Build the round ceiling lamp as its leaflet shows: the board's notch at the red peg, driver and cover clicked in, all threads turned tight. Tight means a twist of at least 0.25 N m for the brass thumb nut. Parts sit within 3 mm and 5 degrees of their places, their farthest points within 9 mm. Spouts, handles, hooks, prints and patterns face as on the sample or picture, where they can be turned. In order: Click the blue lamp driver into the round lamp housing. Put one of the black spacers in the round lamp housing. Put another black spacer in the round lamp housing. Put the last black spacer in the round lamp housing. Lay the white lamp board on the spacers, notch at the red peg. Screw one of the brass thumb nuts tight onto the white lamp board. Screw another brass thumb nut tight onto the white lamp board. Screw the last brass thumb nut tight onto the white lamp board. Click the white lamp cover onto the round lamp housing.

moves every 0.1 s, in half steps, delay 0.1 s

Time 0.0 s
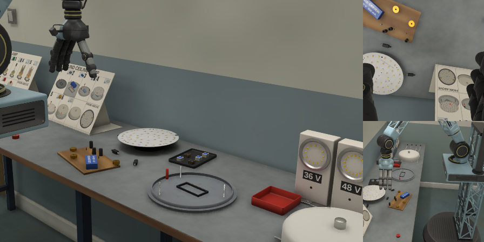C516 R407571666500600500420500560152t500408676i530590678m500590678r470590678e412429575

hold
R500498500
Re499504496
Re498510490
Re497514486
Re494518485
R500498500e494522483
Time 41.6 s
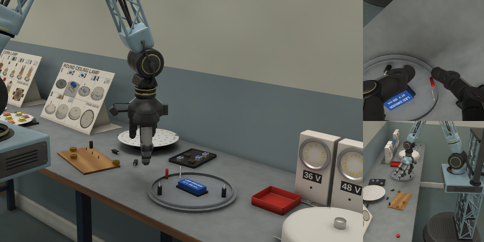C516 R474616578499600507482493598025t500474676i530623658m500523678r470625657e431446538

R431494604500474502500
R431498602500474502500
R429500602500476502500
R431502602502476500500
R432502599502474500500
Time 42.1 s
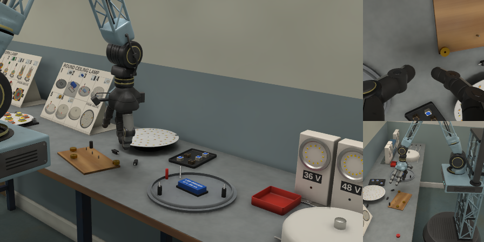C516 R455615605497600506460494591025t500474676i530623659m500523678r470625657e424447551

R434506597502474501500
R435510595500474502500
R438514592500476500500
R440516589502476500500
R441518585502474501500e490528558
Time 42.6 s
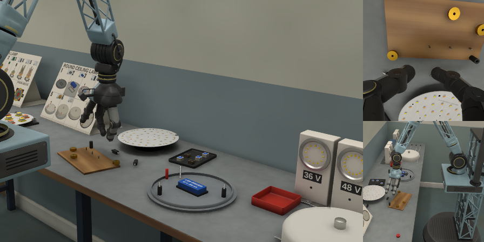C516 R438618631496600505439494579025t500474676i530623659m500523678r470625657e421451565

R444520582500474502500
R445524578500476500500
R450524572502478500500
R461520557502482500500
R475514539502488500500
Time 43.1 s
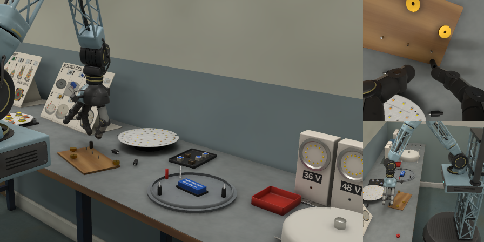C516 R424624652495600504423494564025t500474676i530623659m500523678r470625657e418460581

R488508517
R495502505502498501500
hold
hold
R500514500
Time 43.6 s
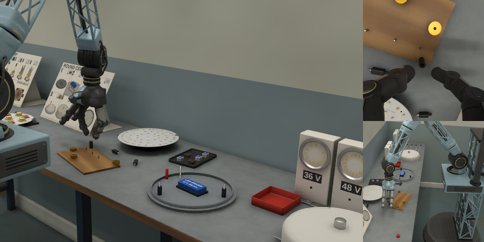C516 R421626655494600504420493560025t500474676i530623659m500523678r470625657e417462585

R500526502
R500532502
R500526500
R500524498
R500522500
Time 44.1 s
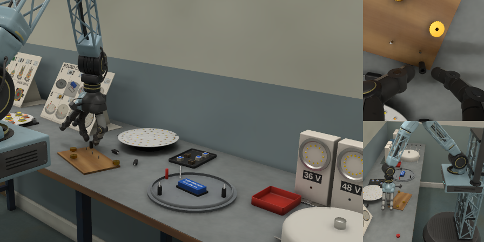C516 R421632656494600504421493560025t500474676i530623659m500523678r470625657e419466589

R500512500
hold
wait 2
Rt500502500i500502498m500498500
Rt500505500m500495500
Rt500505500
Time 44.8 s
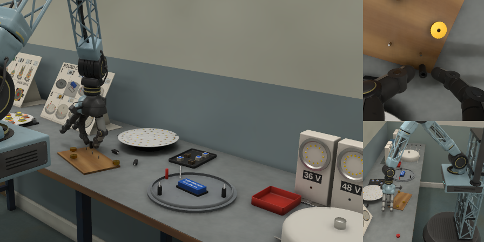C516 R421634656494600504421493560025t500475676i530623659m500522678r470625657e419467590

Rt500505500m500495500
Rt500505500m500495500
Rt500505500m500495500
Rt500505500m500495500
Rt500501499m500498499
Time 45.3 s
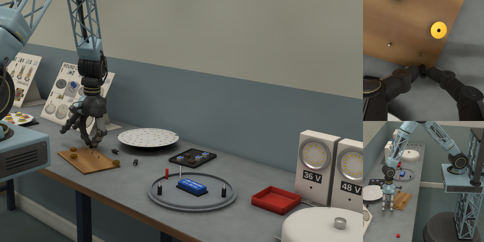C516 R421634656494600504421493560011t500482676i530622660m500515678r470625657e419467590

Rt500504498i500501499m500492497r500497502
Rt500509496i500497502m500486493r500493506
R500496500t500511495i500493505m500483492r500493506
R502478500i500493506r500492506
R505458497t500511496i500495503r500492506
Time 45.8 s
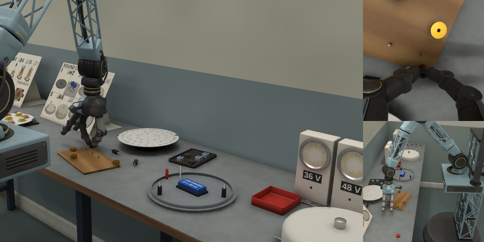C516 R421634656494600504421493560007t500483675i530613667m500513677r470618662e419466589

R521442484500502500500i500498502r500492506
R541440467500506500500i500497502r500492505
R565450449500514500500i500493504r500492505
R582466434498520500500i500494503r500492505
R591480428498522500500i500496502r500492505
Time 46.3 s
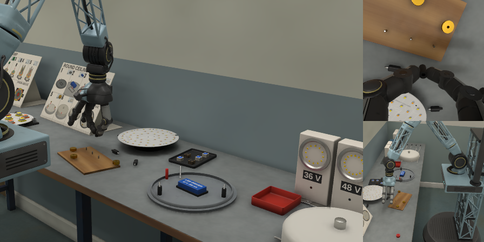C516 R430621649495600505424493564007t500483675i530608670m500513677r470607670e420458578

R593486425500524500500i500495503
R593490425500524500500i500494503
R593494425498524500500
R595498427498526500500
R593500425500526500500i500497501e525496467
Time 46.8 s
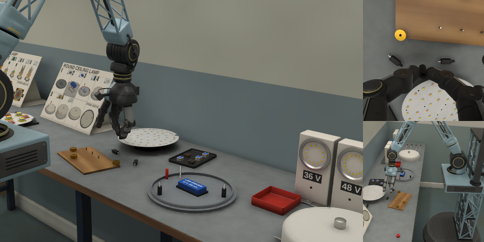C516 R457617627495600506441493581007t500483675i530598675m500513677r470599675e430454562

R589502426500524498500e524498471
R587504429498524499500e528502472
R586504431498524500500e531504474
R584504434500524500500
R579504437500524498500
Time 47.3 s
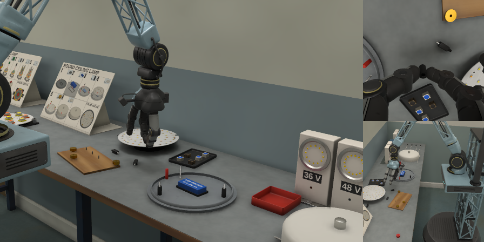C516 R478618610496600506460493591007t500483675i530595676m500513677r470599675e437454555

R578506439500526498500
R574508442500524500500
R568508444500522500500
R553508456500518498500
R536504470500512498500
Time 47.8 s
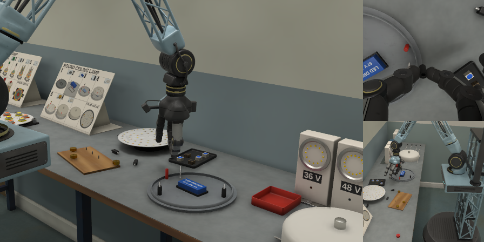C516 R499619594498600507481493598007t500483675i530595676m500513677r470599675e446456549

R517502487500506498500
hold
R500500500
hold
R500500498
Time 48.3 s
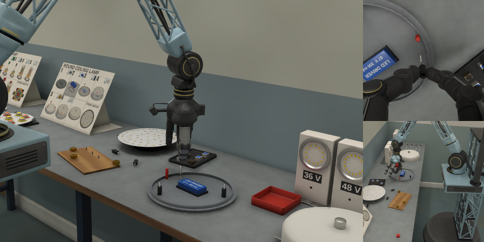C516 R504620590499600507487493599007t500483675i530595676m500513677r470599675e447457548

R498506499498500500500
R496514499
R496516499
R496516499500500498500
R498514500
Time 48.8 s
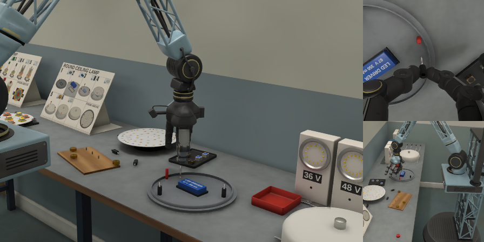C516 R503622590499600506487494599007t500483675i530595676m500513677r470599675e448458549

R500514500
R500518500
R500522500
R500528500
R500532500
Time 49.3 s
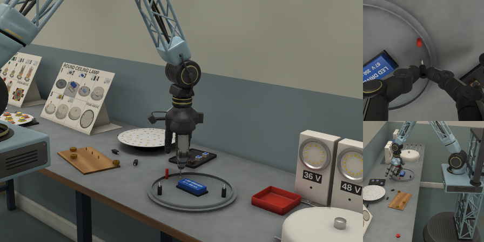C516 R503627590500600506487494599007t500483675i530595676m500513677r470599675e451460551

R498532500
R500526500
R500516500
hold
hold
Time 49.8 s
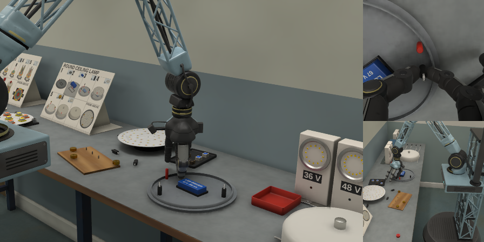C516 R503634590500600506487494599006t500483675i530595676m500513677r470599675e455464553

hold
Rt500506498m500492497
Rt500499500m500499500
Rm500501500
Rt500499500
Rt500499500m500501500
Rm500501500
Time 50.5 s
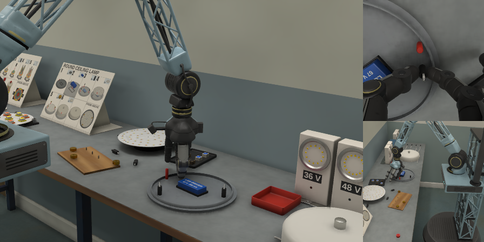C516 R503634590500600506487494599010t500481676i530595676m500514677r470599675e455464553

Rt500495500i500502499m500506500r500502499
Rt500493500i500515492m500509501r500513492
Rt500494500i500517491m500511501r500515491
Rt500497500i500516490m500511502r500514491
Ri500515489m500511502r500511492
Ri500512490m500509502r500510491
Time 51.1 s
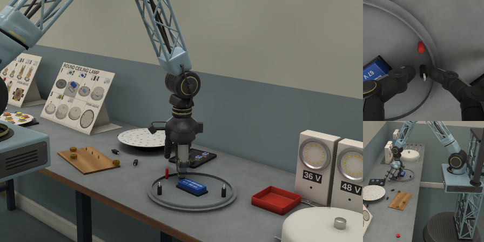C516 R503634589500600506487494599022t500475676i530611668m500520676r470614666e455464553

R500490500i500509493m500502501r500505495
R500466500i500505496m500496500r500505496
R500444500m500495500
R500430500r500505496
R500432500m500498500r500505496
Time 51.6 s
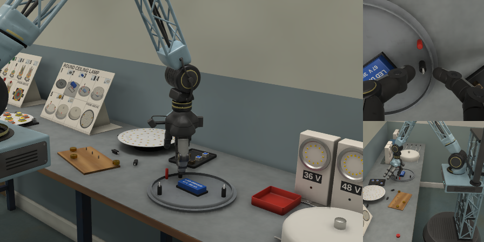C516 R503628590500600506486494599026t500475676i530624657m500524678r470620661e451461551

R500444500
R500464500
Rr500502498
hold
R500500500
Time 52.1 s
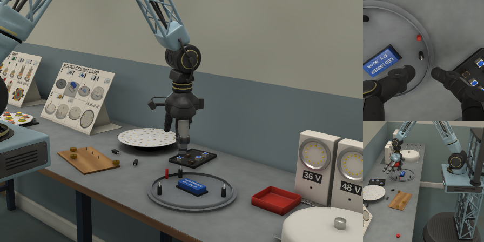C516 R503615590500600506487494599025t500475676i530624657m500523678r470623659e444454546

Rr500503497
Rt500478500i500489509m500484494r500496504
Rt500471503i500484512m500483494r500487510
Ri500484512m500483493r500489508
Rt500477500i500483511m500484492r500483511
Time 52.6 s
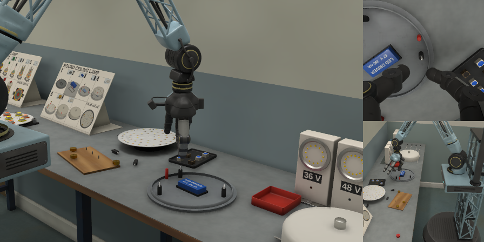C516 R503615590500600506487494599028t500460677i530616664m500511674r470617663e444454546

Rt500477498i500482510m500485491r500482510
Rt500481499i500482509m500485491r500482509
Rt500486499i500481508m500486490r500481508
Rt500489499i500481507m500487489r500481507
Rt500490499i500481506m500488489r500481506
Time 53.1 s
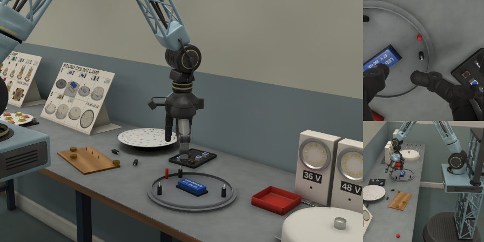C516 R503615590500600506487494599035t500430677i530589680m500488661r470591678e444454546

Rt500491500i500480505m500492491r500481505
Rt500492499i500480504m500495492r500480504
Rt500492499i500480503m500497494r500480503
Rt500491498i500480502m500498494r500480502
R497490505t500492498i500480501m500498494r500480501
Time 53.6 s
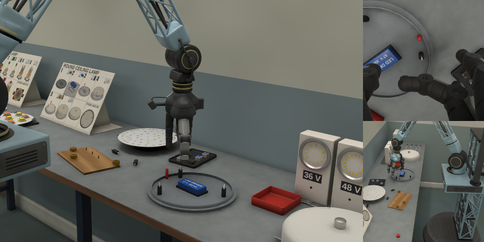C516 R503615590500600506487494599036t500417676i530559687m500476647r470561686e444454546

R491472513500498500500t500492498i500480499m500499494r500480500
R476466535496490501500t500492498i500480498m500499494r500480499
R453478567492480500500t500493498i500480497m500499494r500481498
R436494592487470497500t500492497i500482496m500500494r500481497
R429498602486464495500t500492496i500486496m500500494r500482496
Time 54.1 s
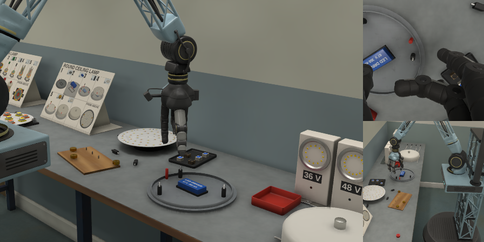C516 R497610597499600503479496598046t500405673i530528687m500474637r470530686e439452549

R427500605486462493500t500492496i500490496m500500494r500487496e459512574
R427502605484460494500t500493496i500493496m500500494r500491496e457514575
R425502605486458493500t500494497i500494496m500500494r500494496e458518572
R427500603487460491500t500495497i500494496m500500494r500495496e457518566
R426502601487460491500t500495497i500494496m500501494r500495496
